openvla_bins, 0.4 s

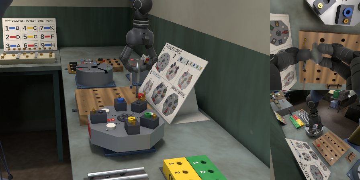R 12 -77 1243, -6 94 34, -97 3 -26, 11, tips 0 -19 158, 15 14 159, -15 17 160. Camera 1356, 3 -94 -33

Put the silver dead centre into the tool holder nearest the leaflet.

131 158 67 128 128 128 0 128 128 128 128 128 128 128 128 128
